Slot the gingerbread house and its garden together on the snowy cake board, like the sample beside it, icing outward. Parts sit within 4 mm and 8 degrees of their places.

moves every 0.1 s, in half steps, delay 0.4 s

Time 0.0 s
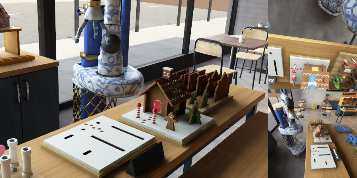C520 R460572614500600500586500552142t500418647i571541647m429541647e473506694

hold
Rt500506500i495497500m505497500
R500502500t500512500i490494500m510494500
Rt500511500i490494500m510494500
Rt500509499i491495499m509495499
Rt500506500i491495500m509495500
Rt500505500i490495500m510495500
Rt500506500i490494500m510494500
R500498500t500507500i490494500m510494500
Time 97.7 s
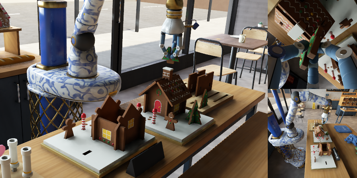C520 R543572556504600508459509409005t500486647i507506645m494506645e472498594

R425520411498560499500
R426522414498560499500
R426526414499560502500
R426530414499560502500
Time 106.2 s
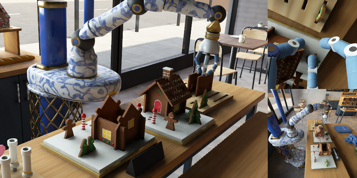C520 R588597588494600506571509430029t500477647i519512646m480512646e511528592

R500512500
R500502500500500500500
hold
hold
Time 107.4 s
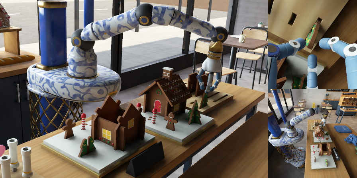C520 R594618593495600506577508437026t500479647i518511646m482511646e518538593

Rt500505500i496498500m504498500
Rt500505500i496497500m505497500
Rt500499500i500500499m505496500
Rm505496499
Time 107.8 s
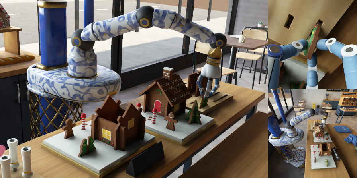C520 R594624593495600506577508437018t500483647i515509646m485509646e518540593

Ri501500500m506495499
Rt500503499i500499500m502498499
Rt500507497i495497498m505496497
Rt500511495i491495495m508494494
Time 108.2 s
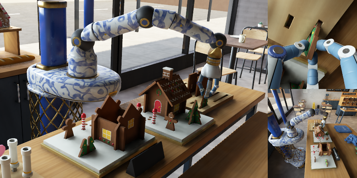C520 R594623593495600506577508437013t500485648i513508647m488508648e518540593

R500498500t500511495i490494494m510492493
R500484500i493494496
R498466499i496495498m507491495
R494438495t500509496i497495498e488476497
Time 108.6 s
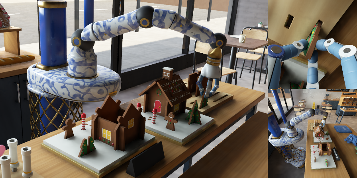C520 R594624593495600506577508437011t500484647i513507646m492506647e518540593

R488412488i494495497m508493494e480466495
R473398474499500502500e469452492
R457396460e456444486
R442406444500498500500
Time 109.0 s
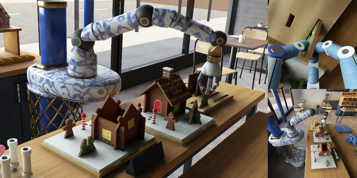C520 R594620593495600506577508437006t500486646i508506644m494506646e518538593

R430418429499496502500
R421430423501488503500
R419444419501478503500
R416454416499466502500
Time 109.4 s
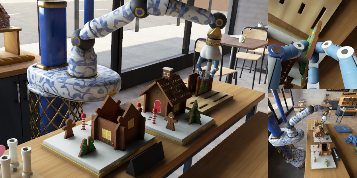C520 R588599587495600505577508437005t500486647i508506645m495506645e510528591

R412462414499458502500
R410468413501450503500e434474471
R409472411501444503500
R412478410501444503500
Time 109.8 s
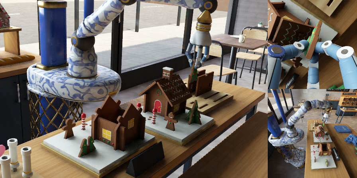C520 R571583571494600505583507444005t500486647i508506645m495506645e495515585

R410480409499444502500
R410484409500444500500i495495496m507492495
R408486410499444502500
R408490410499444502500
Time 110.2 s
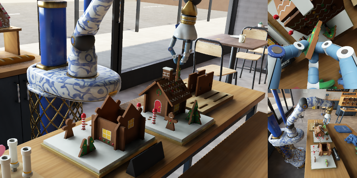C520 R552576552493600502597507478005t500486647i508506645m495506645e480508580

R409492411501444503500e448506473
R410496409501444503500
R410502409499444502500
R409506411499448502500
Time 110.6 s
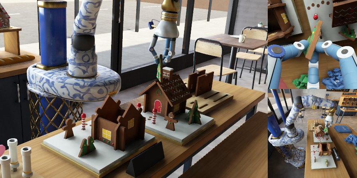C520 R531572531493600499598507520005t500486647i508506644m495506645e467506576

R409510411500456500500
R413520412500466500500
R411530412497476501500
R418544417497488501500
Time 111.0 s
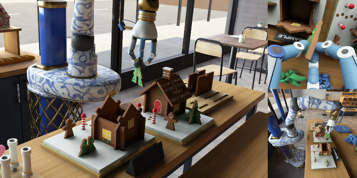C520 R511571511493600496580508559005t500486647i508506644m495506645e457507570

R425558425499496502500e472548456
R440576436
R454586452
R473582472
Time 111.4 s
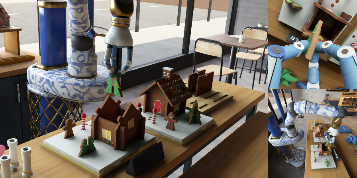C520 R491576492495600495562508578005t500486647i508506644m495506645e448513562

R488570488
R495550496
R499528497
R500514500t500510495m506492495
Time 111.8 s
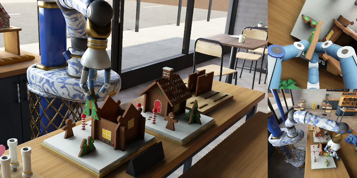C520 R476592477494600495560508579005t500486647i508506644m495506645e443524553

hold
hold
hold
R502504501498498499500
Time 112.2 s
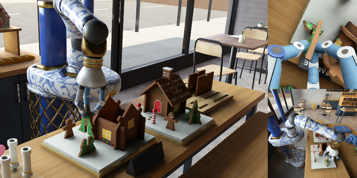C520 R475603475494600494560508579005t500486647i508506644m495506645e442528551

R502512501
R500522500497500501500
R501530498
R500528500
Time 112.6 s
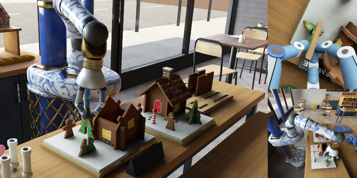C520 R475604475494600494560508579005t500486647i508506644m495506645e442528551

R500526500
R499520502
R500518500
R500520500
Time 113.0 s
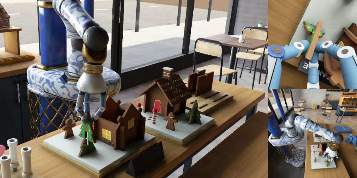C520 R475608475494600492560510579005t500486647i508506644m495506645e442528550

R500524500
R500524500
R500518500
R500514500
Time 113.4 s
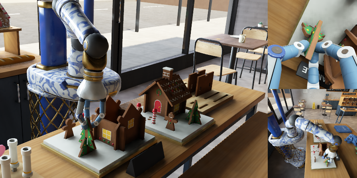C520 R475613475494600492560510579005t500486647i508506644m495506645e442530549

R500510500
hold
Ri496494497m505491495
hold
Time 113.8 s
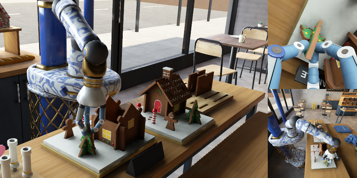C520 R475619475494600492560510579005t500486647i508506644m495506645e442532548

hold
Rt500505498i498497499m503496498
Rt500501500i500501500m500501500
Rt500499500i501501500m499501500
Rt500499500i502501500m498501500
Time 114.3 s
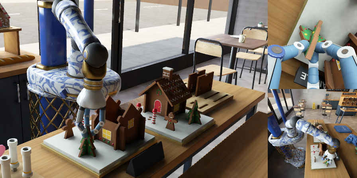C520 R475620475494600492560510579005t500486647i508506644m494506645e442532548

Rt500498500m498500500
Rt500497500i503501500m497501500
Rt500495499i506502501m492503500
Rt500497499i506502501m492503500
Rt500499500i505502502m493502501
hold
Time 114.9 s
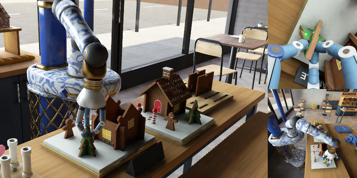C520 R475620475494600492560510579010t500483647i509507644m493507646e442532548

Ri502501501m497500501
hold
Rm499500500
hold
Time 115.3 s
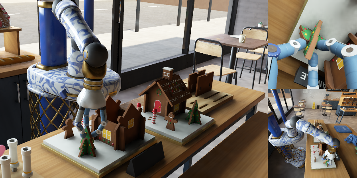C520 R475620475494600492560510579020t500479646i514509645m486510646e442532548

hold
R500486500t500497500i503501500m497502500
R500466500
R501438503
R502412505e496472518
R510396516501502498500
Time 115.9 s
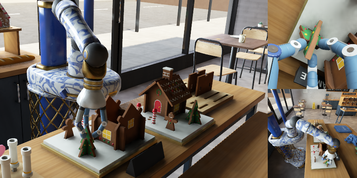C520 R475620475494600492560510579023t500480647i517510646m483510646e442532548

R520388527501506498500
R538394547502510501500
R551410566502514501500
R560428579502518501500
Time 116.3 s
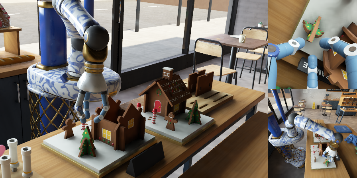C520 R475604476494600492560510579029t500477647i519511646m480512647e441527551

R566442589502522501500
R573458594500526500500
R574472597501528498500
R576480600503532499500e524472542
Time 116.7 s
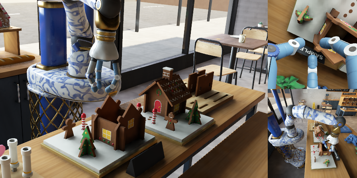C520 R484582488494600493567510574030t500477647i520511647m480512647e444516560

R578488601503534499500
R578496601503534499500
R578500601503534499500
R576504600501534498500
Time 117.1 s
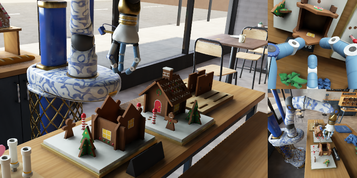C520 R500574508493600494580510559030t500477647i520511647m480512647e450506572

R576508600501534498500
R575512598503532499500
R577514599503532499500
R575514598500534500500e539506507
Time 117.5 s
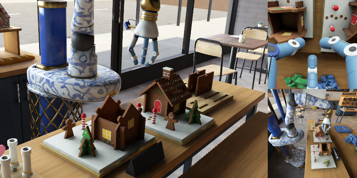C520 R518573531492600496593509536030t500477647i520511647m480512647e457501581

R576516600501534498500
R575518598501534498500
R575518598501534498500
R575520598501532498500
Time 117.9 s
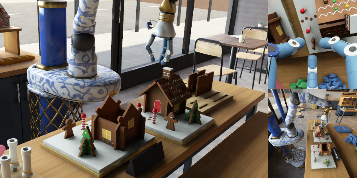C520 R535575553491600499599509512030t500477647i520511647m480512647e465500586

R575520598501532498500
R575520598501534498500
R574522597501534498500
R574524597501532498500
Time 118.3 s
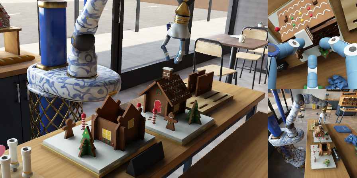C520 R552579575491600501599509486030t500477647i520511647m480512647e476503588

R575526598501532498500
R575528595501528498500e569548533
R575530595500524496500
R575534593500522496500
